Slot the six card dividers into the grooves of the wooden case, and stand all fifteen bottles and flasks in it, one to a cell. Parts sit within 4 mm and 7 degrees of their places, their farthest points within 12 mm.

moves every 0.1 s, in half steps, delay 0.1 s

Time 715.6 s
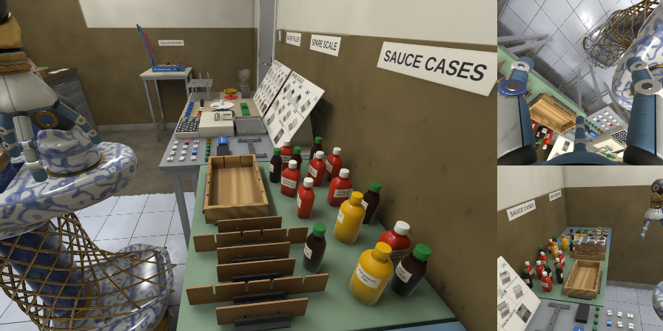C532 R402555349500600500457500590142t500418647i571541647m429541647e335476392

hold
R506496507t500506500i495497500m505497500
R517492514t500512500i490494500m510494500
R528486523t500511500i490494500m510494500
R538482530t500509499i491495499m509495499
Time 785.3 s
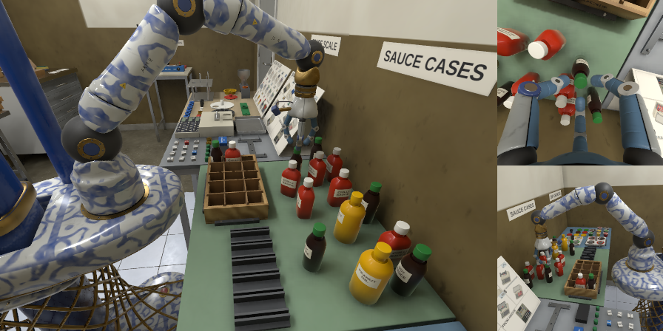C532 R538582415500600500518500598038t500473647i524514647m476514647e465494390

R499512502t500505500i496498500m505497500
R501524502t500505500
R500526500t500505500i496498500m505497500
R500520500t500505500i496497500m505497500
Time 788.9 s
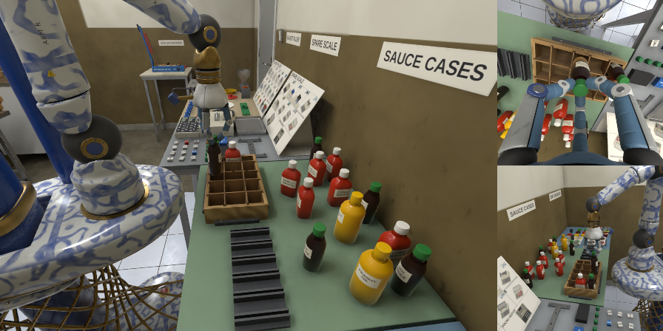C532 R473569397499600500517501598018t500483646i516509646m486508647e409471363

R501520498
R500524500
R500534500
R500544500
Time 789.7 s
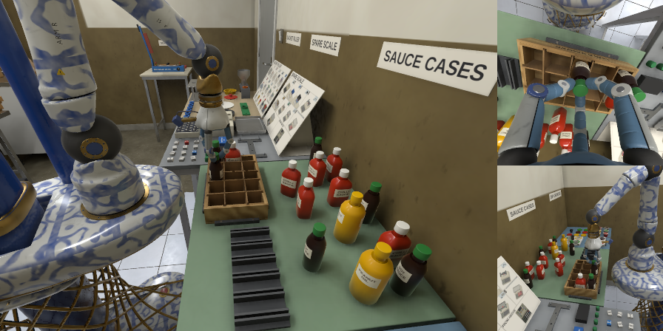C532 R474585397499600500518500598018t500483646i516509646m486508647e417471368

hold
R500502500
Ri485490491m515490490
hold
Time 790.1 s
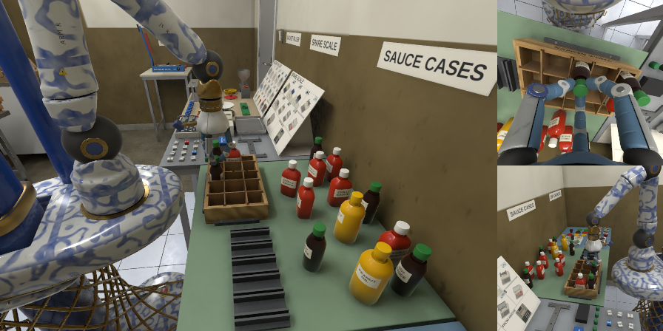C532 R474586397499600500518500598018t500483646i516509646m486508646e418472368

Rt500510496i489493494m512492493
R500500500t500503498i496498498m504497498
Rt500499500i500501500m499500500
Rt500499500i501501500m499501500
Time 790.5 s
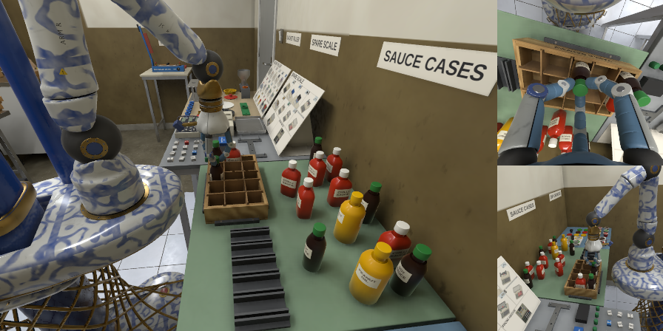C532 R474586397499600501518500598020t500482646i517509646m485508647e418472368

R500500500t500499500i501501500m498501500
Rt500498500i502501500m498501500
R500496500t500494500i505503500m494503500
R504476499t500493500i506504500m493504500
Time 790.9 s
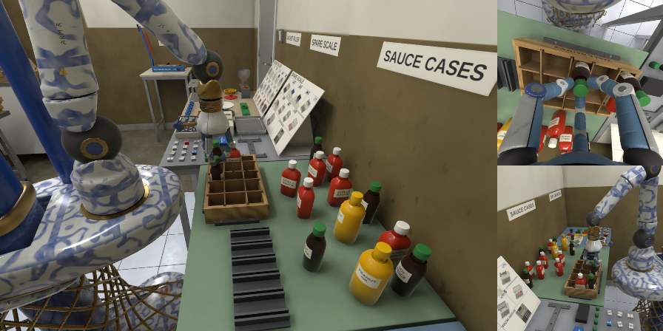C532 R474586397499600501518500598026t500479647i519511646m482510647e418472368

R512456499500496500500
R543452498500484500500t500497500i502502500
R577460498500472500500
R599476498500466500500
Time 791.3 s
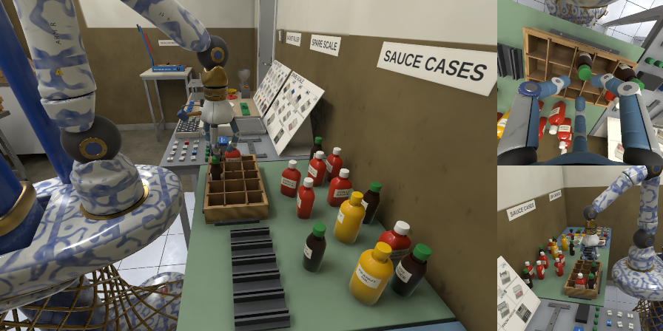C532 R482577397499600501507499600038t500473647i523514646m477513647e419472368

R603490497499464498500
R605500496499464498500
R606506498499464498500
R606510498499464498500
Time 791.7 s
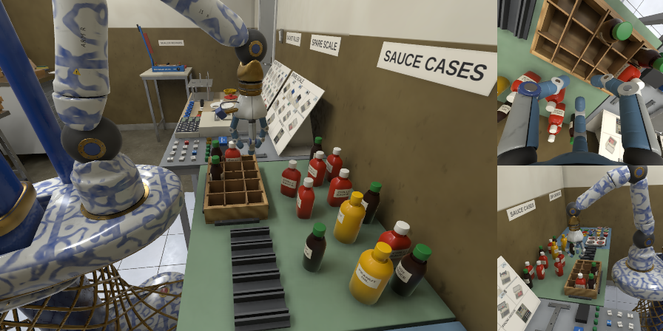C532 R505576396499600500480499598038t500473647i523514646m477513647e436475376

R603514497499464496500
R599518496499466496500
R593522497499468498500
R566526499501476498500
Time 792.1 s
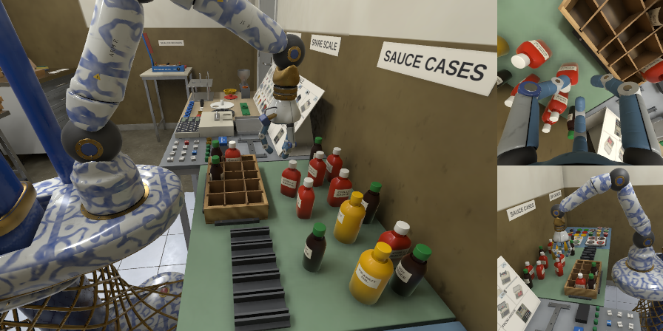C532 R527580396499600500454500589038t500473647i523514646m477513647e454483380

R542526500501484498500
R519516501
hold
hold
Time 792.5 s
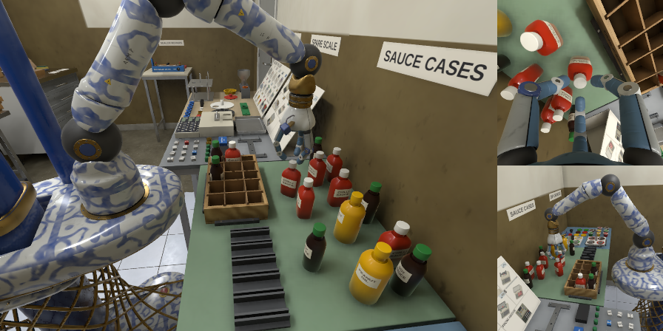C532 R531583396499600500450500587038t500473647i523514646m477513647e459487380

hold
hold
R498514501t500503500i498498500m503499500
R498526501t500505500i496497500m505497500
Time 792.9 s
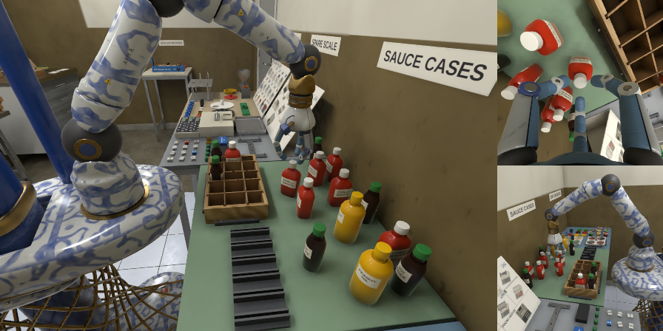C532 R531584396500600500450500587037t500474647i523514646m477513647e459487380

R500528500t500505500
R500522500t500505500i496498500m505497500
R500514500t500505500i496498500m505497500
R500506500499500498500t500505500i496498500m505497500
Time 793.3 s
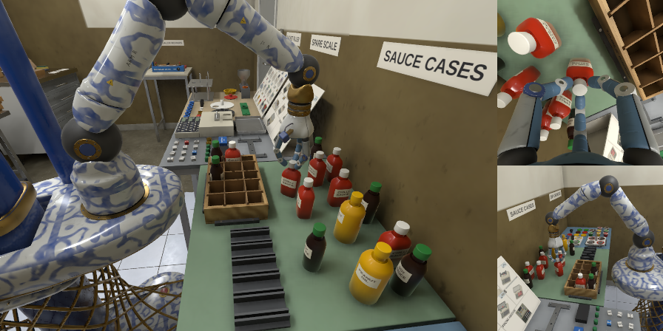C532 R531589396500600500450500587025t500480647i518511647m483510647e461488381

Rt500505500i496498500m505497500
Rt500499500i496498500m501500500
Rt500502499i499499499m503498498
Rt500507497i493496496m509495495
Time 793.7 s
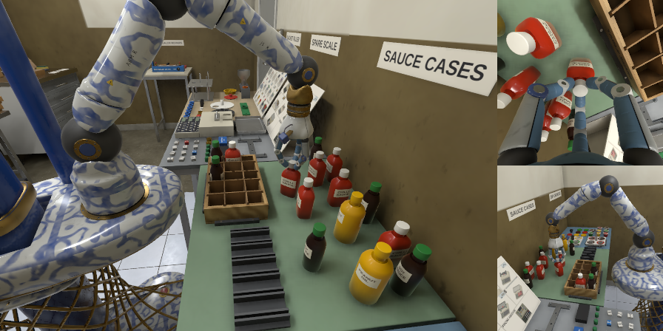C532 R531589396500600500450500587021t500481647i516509647m484509647e460488381

Rt500512495i488493494m513492493
hold
R500498500t500510496
R500492500
R494474502500502500500
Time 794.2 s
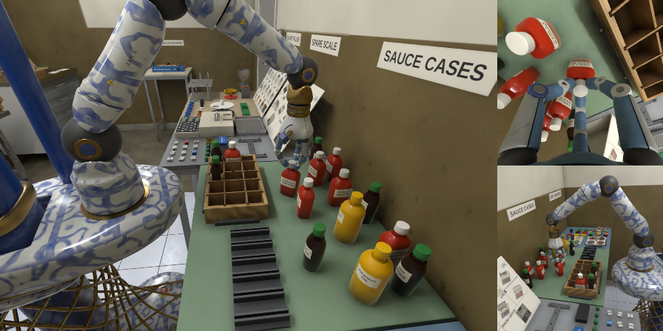C532 R531589396500600500450500587019t500483647i515509647m486509647e460488381

R485456505500506500500
R463440509500516500500
R444434515501524502500t500511495i487493493m513491493
R428434517501530502500t500512494i486492492m514490492
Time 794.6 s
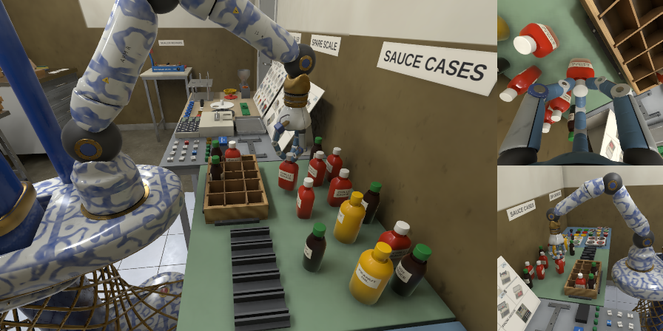C532 R526579397501600500457500590019t500483647i515509647m486509647e451482380

R420440519501534502500t500513493i484491490m516489490
R416446521501536502500m516489491
R416450521501534502500i485491491
R416454521501534502500
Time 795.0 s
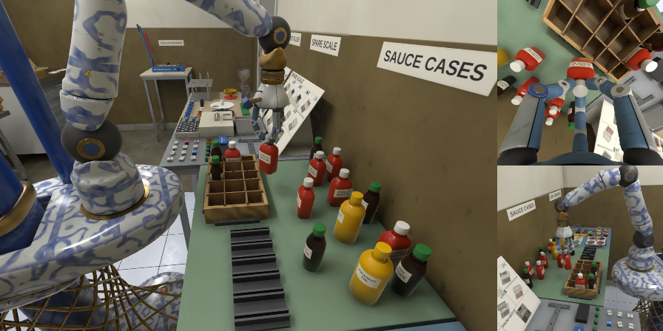C532 R509567401501600500480500598018t500483646i515509646m485508647e435475376

R414454521499536502500
R416456521499536502500
R417458523501536502500
R417464523501536502500
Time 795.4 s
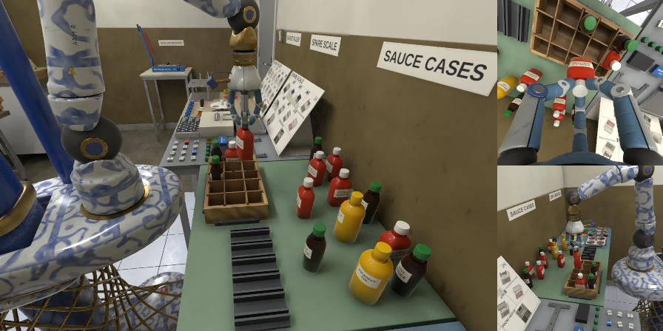C532 R491558406501600500506500600018t500483646i515509646m485508647e420472369

R418474520501534502500
R428504517501530504500
R440534516501526504500
R465544510499516502500
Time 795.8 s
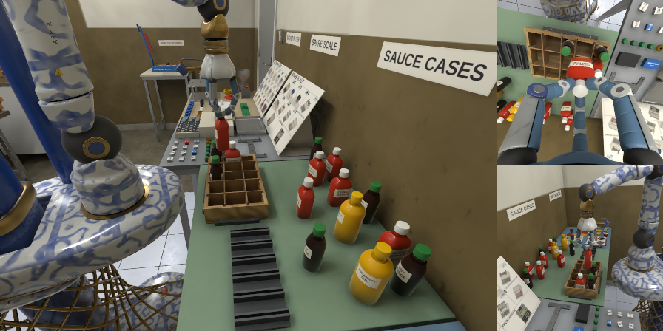C532 R475556410500600500529500596018t500483646i515509646m485508647e411471364

R485538505
R496522501
hold
hold
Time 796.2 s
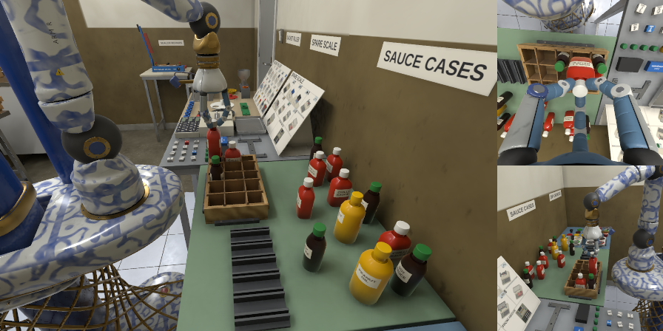C532 R472563411499600499534501594018t500483646i515509646m485508647e412471365

Ri486490492
R502502499
R500516500501502498500
R500532500501502496500
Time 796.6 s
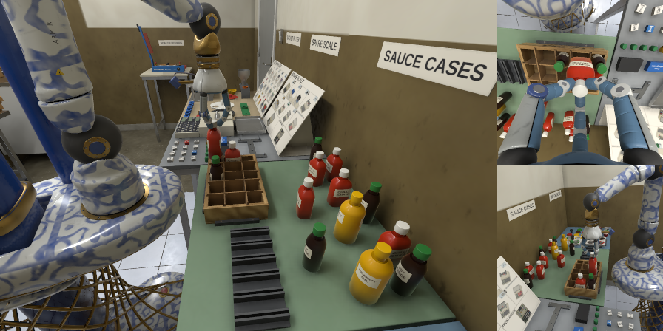C532 R472564411499600500534500594018t500483646i515508646m486508647e412471365

R500540500499500496500
R500542500
R500536500
R499528498
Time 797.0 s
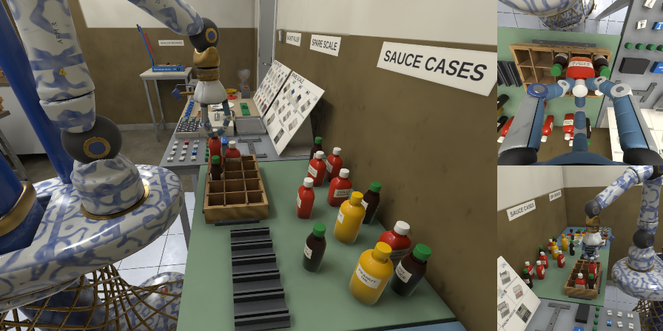C532 R472572411501600499534500594018t500483646i515508646m486508647e414471367

R500532500
R500542500
R500548500
R499546498
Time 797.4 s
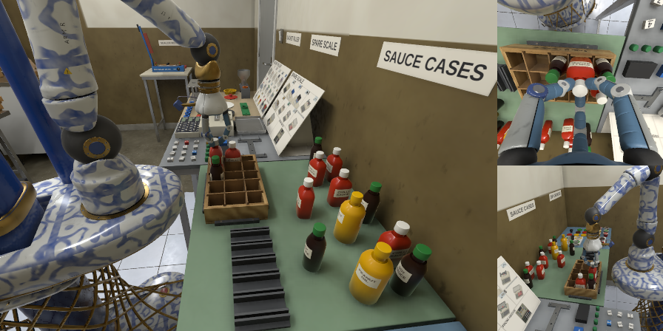C532 R472581411501600499534500594018t500483646i515508646m486508647e419472371

R500534500
R500520500
R500508500
hold
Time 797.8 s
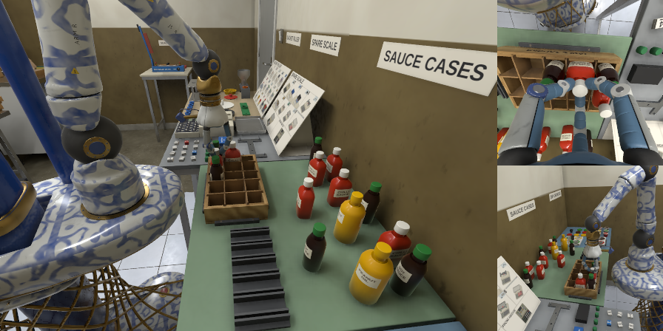C532 R472587411501600499534500594018t500483646i515508646m486508647e422472373

hold
R500500500t500510495i489493494m512492493
R500502500t500504499i496497498m504497498
Rt500499500i501500500m499500500
Rt500499500i501501500m499501500
Rt500498500i501501500m499501500
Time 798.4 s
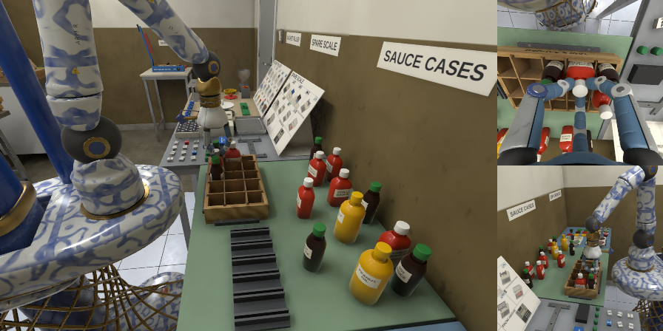C532 R472588411502600499534500594022t500481647i517510646m484510647e422472373

R499498498t500498500i502501500m498501500
R504476499t500494500i505502500m494503500
R516454499t500493500i507504500m492504500
R548452500500496500500i505503500m494503500
R581462499500494500500
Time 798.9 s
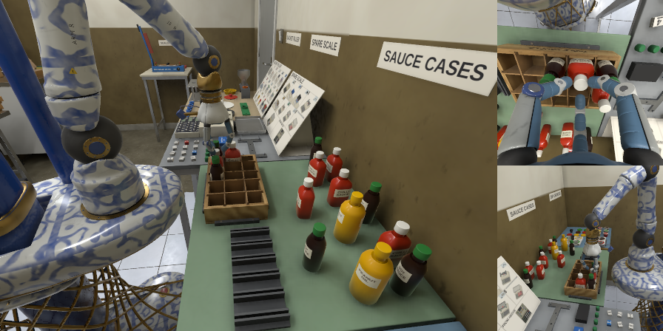C532 R474581410502600500534500594034t500475647i522512646m478513647e421472372

R602476499500494500500
R608484499500494500500
R608492499500494500500
R610498499500494500500
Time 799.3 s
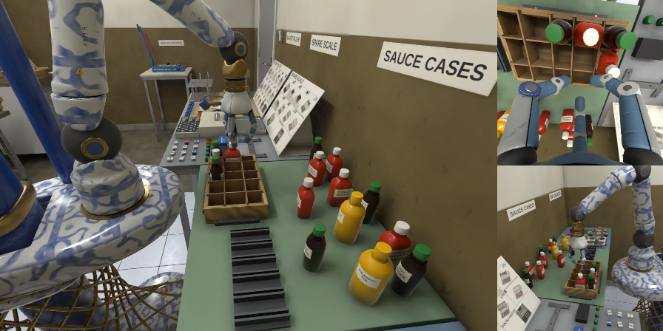C532 R496576410501600500530500596038t500473647i523513646m476514647e434475378

R608502499499494498500
R608502499499494498500e574536532
R608504499499494498500
R608506499501492498500
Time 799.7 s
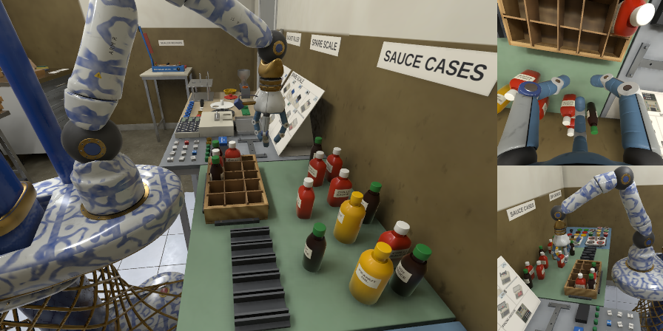C532 R522577410500600499525501597038t500473647i523513646m476514647e451483385

R610508499501492498500
R608510499500494500500
R602514501500494500500
R594518501501494498500
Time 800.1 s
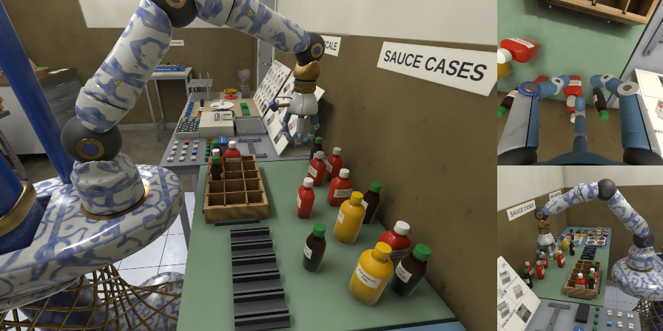C532 R542578410499600499520501598038t500473647i523513646m476514647e469497388

R571524502501496498500
R544524501
R521516500
hold
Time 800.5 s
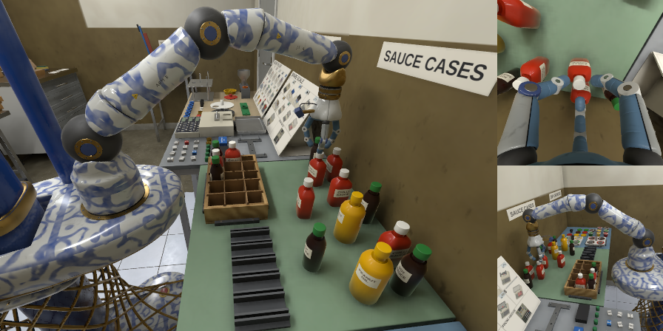C532 R555583410499600500518500598038t500473647i523513646m476514647e478508388

hold
hold
R501512504t500503500i498499500m503498500
R501524504499498498500t500505500i496498500m505497500
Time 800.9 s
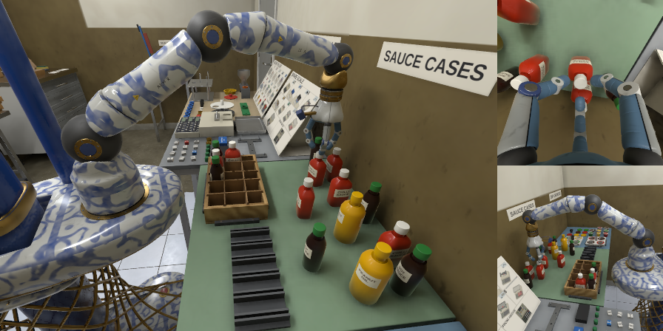C532 R555583410500600500518500598038t500473647i523513646m476514647e478508388

R501526502t500505500m505497500
R500518500t500505500i496498500m505497500
R500512500t500505500i496498500m505497500
R500508500t500505500i496498500m505497500
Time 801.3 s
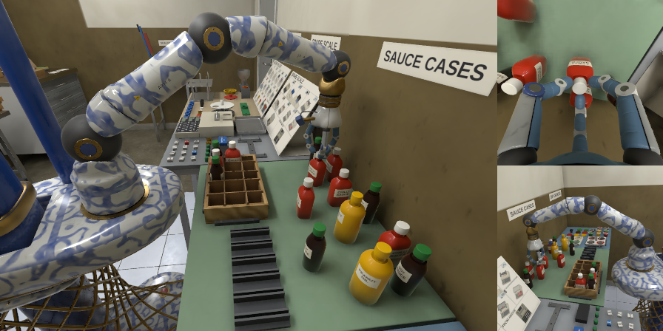C532 R555588411500600500517500599026t500479647i519511647m482510647e479509389

Rt500501500i496498500m506497499
Ri496497500m502499499
Rt500503499i498498499m504498498
Rt500509496i492496496m510494495
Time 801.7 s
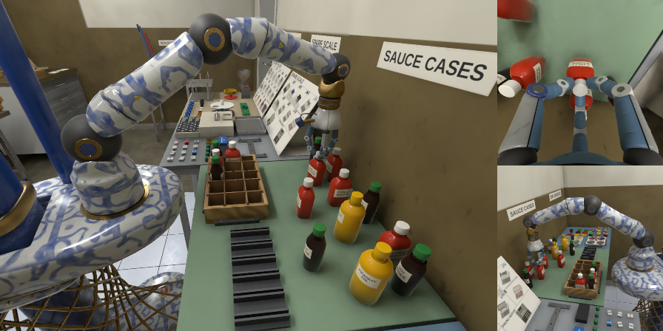C532 R555589411500600500517500599021t500481647i516509647m485509647e479509389

Rt500514494i487493492m516491491
Rt500511495i489494494m513493493
R500496500t500510496
R498490501m512492494
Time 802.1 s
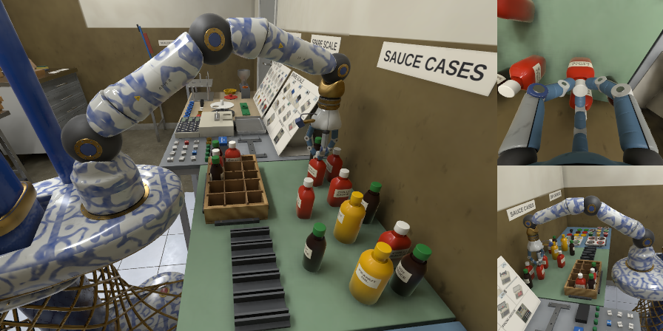C532 R555589411500600500517500599018t500483646i516509646m486509647e479509389

R490476501502502499500
R473464502
R446456501500506500500i488493494m513492493
R424454504499508502500t500512495i487492493m514491492
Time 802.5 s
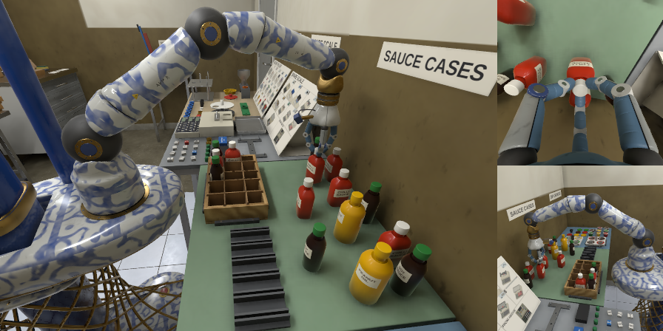C532 R552584411501600501518499598019t500483647i516509646m486508647e473501388

R409458504499510502500t500513494i485492492m516490491
R405464503501510502500i484491491m517489490
R401466504501510502500
R399468505499510502500m516489490
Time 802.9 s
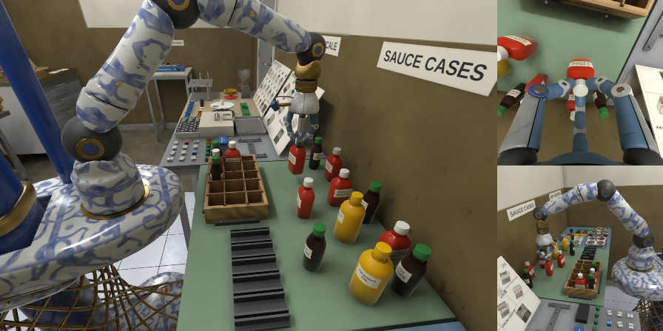C532 R533576412501600500525499597018t500483647i515509646m486508647e457487386

R399472505499510502500
R399474505499510502500
R403478504501510502500
R412486505501510504500
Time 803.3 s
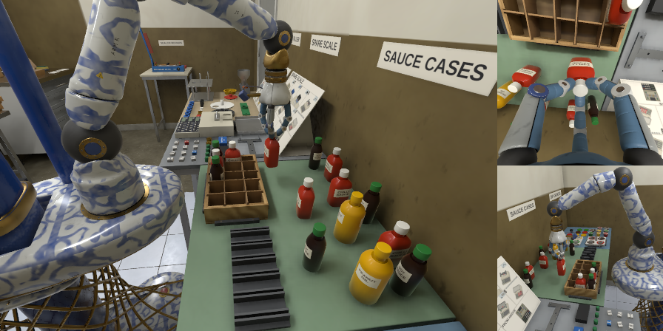C532 R512570413501600500532500595018t500483647i515509646m486508647e440477381

R432498503499508504500
R457508502
R480508502499502502500
hold
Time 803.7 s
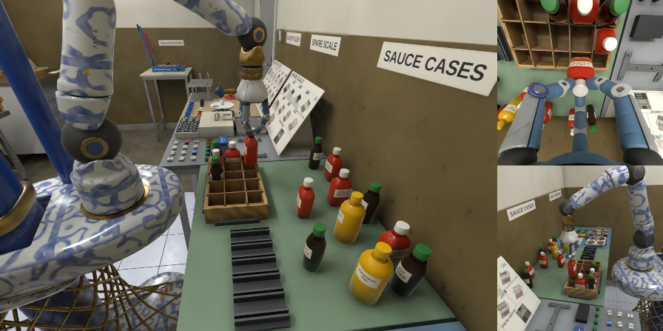C532 R499571413499600500537501593018t500483647i515509646m486508647e433475379

R500498500
hold
hold
R500502500499502498500
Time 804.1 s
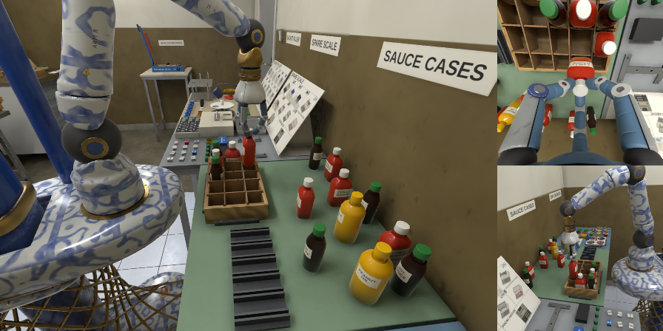C532 R499571413499600500537501593018t500483647i515509646m486508647e434475379

R500508500499502496500
R499516498499502496500
R498524499
R500534500
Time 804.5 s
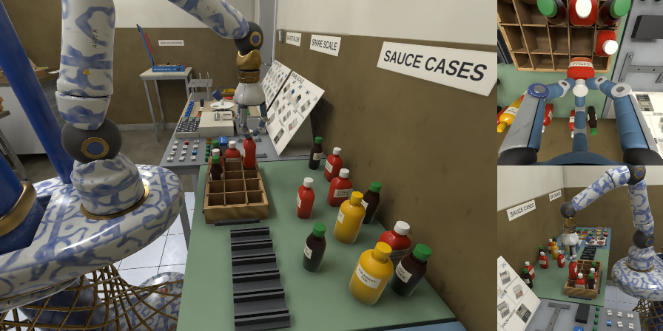C532 R499573413501600499538501592018t500483647i515509646m486508647e434475379

R500542500
R500550500
R500548500
R498534501
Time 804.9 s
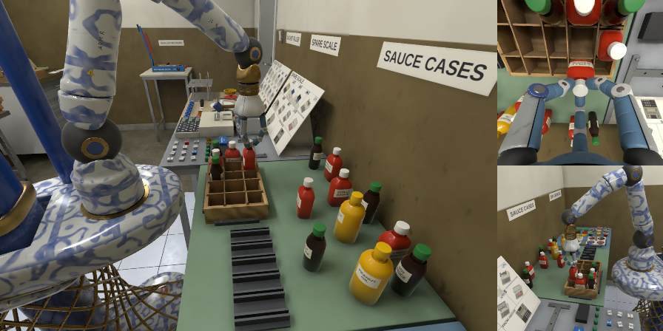C532 R499583413501600499538501592018t500483647i515509646m486508647e438477382

R500520500
R500508500
hold
hold
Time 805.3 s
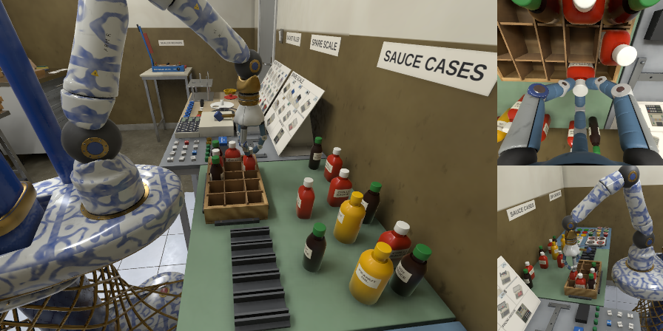C532 R499587413501600499538501592018t500483647i515509646m486508647e439477383

hold
hold
R500500500t500507497i492495496m508494496
R500502500t500499500i499500500m501500500
Ri501500500m499500500
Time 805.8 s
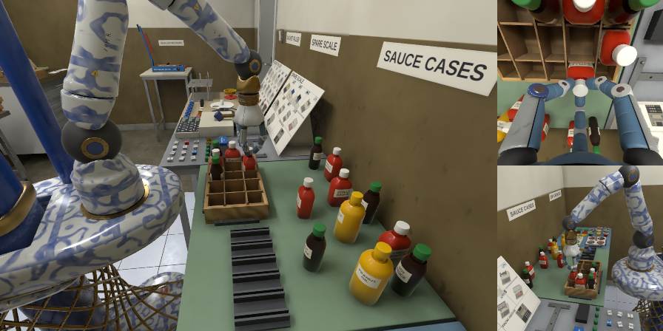C532 R499587413501600499538501592019t500483647i516509646m485508647e440478383

Rt500499500i501501500m499501500
R499500498t500498500i502501500m498501500
R499496498t500497500i502501500
R503474497t500492499i508504499m492504499
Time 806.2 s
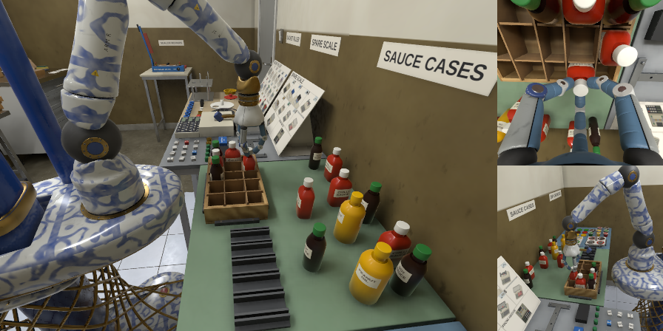C532 R499587413501600499538501592024t500480647i518511647m483510647e439477382

R513454494t500493500i507504500
R542450481501498498500t500495500i505503500
R574458468501496496500i501501500m498502500
R594476458501494496500
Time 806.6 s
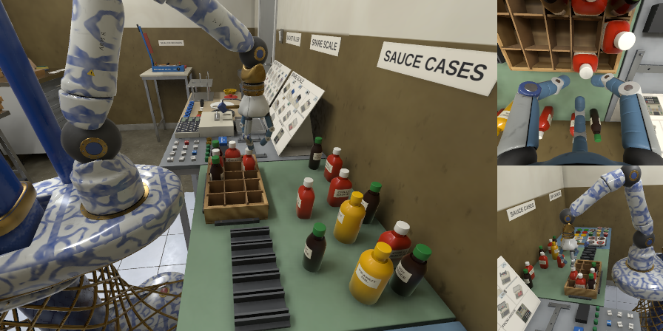C532 R507578410503600500537499593039t500473647i524514646m477513646e440477380

R600490456501494496500
R600500456501494496500
R600504456501494496500e563532508
R600508456501496496500
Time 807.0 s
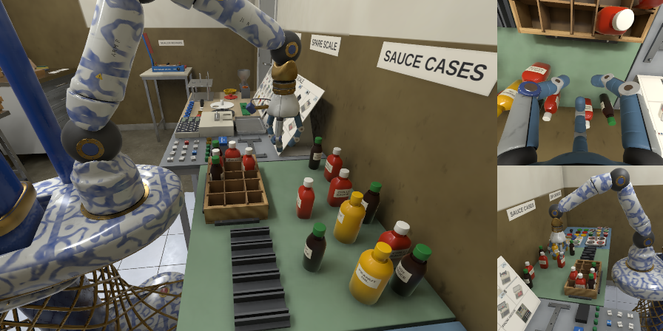C532 R528577400504600501532498595039t500473647i524514646m477514647e453483381

R600510456500496494500
R599510454500494494500
R600512456500494494500
R596514459500494494500
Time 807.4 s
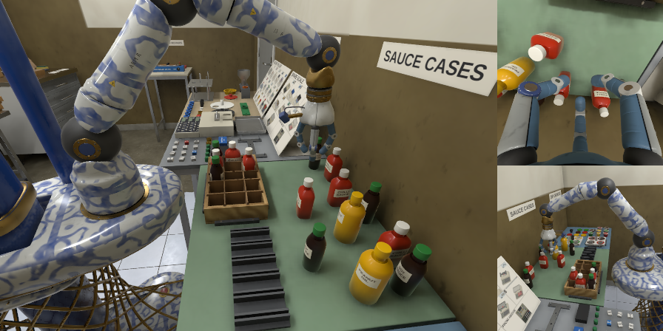C532 R549579391507600501529497596039t500473647i524514646m477514647e467493380

R589516461500496494500
R568518469
R546518480499498496500
R522512491
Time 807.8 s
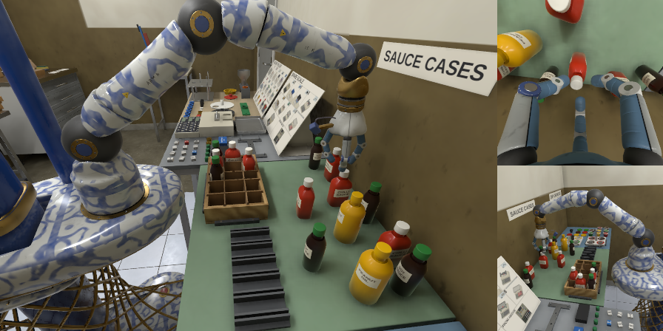C532 R564582384509600501526496596039t500473647i524514646m477514647e479505377

hold
hold
hold
R501512502t500503500i498499500m502498500
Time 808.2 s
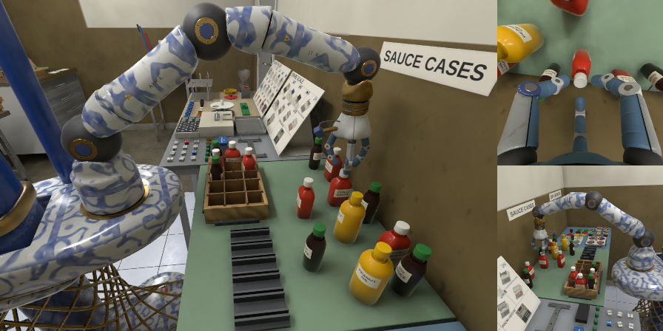C532 R565583384510599501526496596039t500473647i524514646m477514647e479505377

R501524502501500498500t500506500i497498500m504497500
R501526502i497498500
R500518500t500506500i497498500m504498500
R500512500t500506500i497498500m504498500
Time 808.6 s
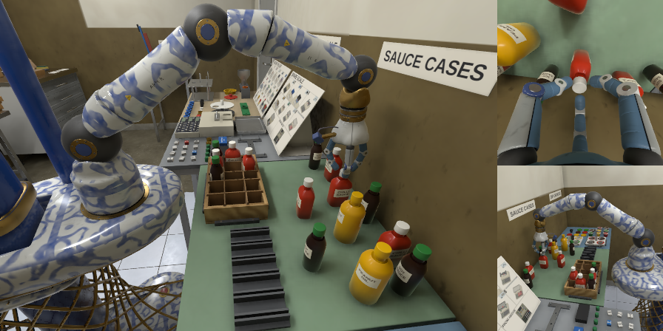C532 R565588384511599502526496596029t500479647i521512646m481511647e480506377

Rt500506500i497498500m504498500
R500502500t500500499i496498501m504498500
Rt500498500m504497500
Ri496498500m501500500
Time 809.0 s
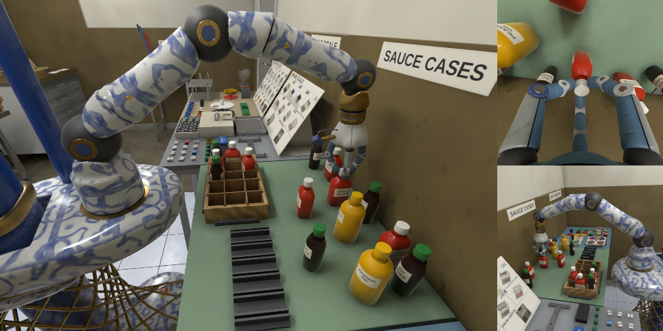C532 R565589384511599502526496596022t500481647i518510647m484509647e480506377

Rt500503499i497498498m503498498
Rt500508497i492496496m508496496
Rt500511495i489494494m513493493
R499496498
R498492499i489493494
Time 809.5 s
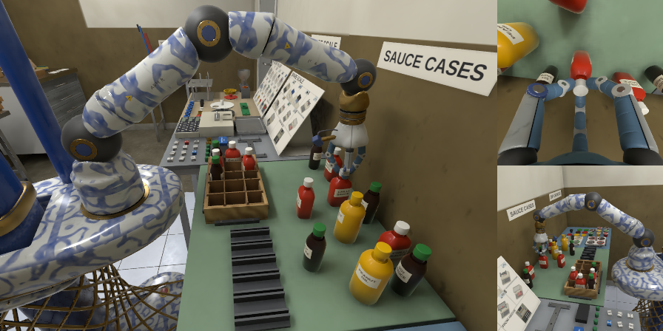C532 R565589384511599502526496596019t500483646i516509646m486509646e480506377

R486478502t500509496m512492494
R471466507i488493494
R445456510t500510496m512492493
R422456513499500502500t500511495i486493493m513491492
